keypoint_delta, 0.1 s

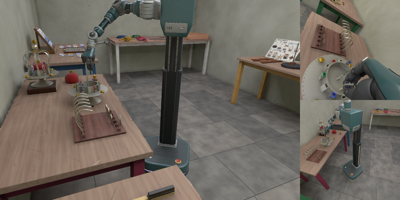R -391 361 1335, 0 100 -6, -11 -6 -99, 0, tips 15 39 124, 24 53 125, 6 54 125, -10 43 56, -22 42 51. Base. Camera 1308, 1 40 92, 100 -3 0

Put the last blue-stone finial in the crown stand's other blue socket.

R500512500498501500498501500t501516494i497491496m499492496r499499500l500500500 B500500500
